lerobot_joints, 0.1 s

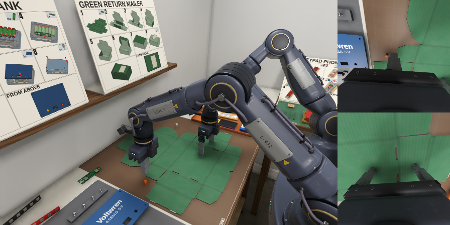R joints -13 44 3 98 -30 48 37, 475 -97 15, 0 0 -100, 1 -100 0, 110. L joints -13 51 -18 69 -7 61 5, 591 197 46, -1 0 -100, 0 -100 0, 0. Torso joints 451. Base. Camera 192 696 593, 46 -77 -45, -86 -52 0
{"right_j1.pos": -12.5, "right_j2.pos": 43.7, "right_j3.pos": 3.4, "right_j4.pos": 98.0, "right_j5.pos": -29.9, "right_j6.pos": 47.8, "right_j7.pos": 36.8, "right_grip.pos": 100, "left_j1.pos": -12.8, "left_j2.pos": 51.3, "left_j3.pos": -18.1, "left_j4.pos": 69.4, "left_j5.pos": -6.7, "left_j6.pos": 61.5, "left_j7.pos": 4.7, "left_grip.pos": 0, "t1.pos": 450.6, "forward.pos": 0.0, "left.pos": 0.0, "turn_left.pos": 0.0}

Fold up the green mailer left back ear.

{"right_j1.pos": -12.2, "right_j2.pos": 44.9, "right_j3.pos": 3.1, "right_j4.pos": 98.0, "right_j5.pos": -30.2, "right_j6.pos": 46.5, "right_j7.pos": 36.9, "right_grip.pos": 100, "left_j1.pos": -12.7, "left_j2.pos": 51.9, "left_j3.pos": -18.1, "left_j4.pos": 69.6, "left_j5.pos": -6.7, "left_j6.pos": 60.6, "left_j7.pos": 4.7, "left_grip.pos": 0, "t1.pos": 450.1, "forward.pos": 0.0, "left.pos": 0.0, "turn_left.pos": 0.0}
